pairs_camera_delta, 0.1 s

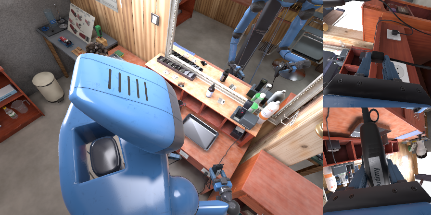R 333 385 1076, -14 -60 79, -99 7 -13, 52. L 127 394 1376, 98 18 -4, -6 56 83, 33. Base. Camera 2095, 7 -56 -83

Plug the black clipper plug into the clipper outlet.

R: position x=-1 y=+11 z=+16 rotation rx=+0.1 ry=+0.0 rz=+0.0 grip=-10 | L: position x=-1 y=+11 z=+17 rotation rx=-0.1 ry=+0.0 rz=+0.0 grip=-10 | base forward=+0 left=+0 turn_left=+0.0
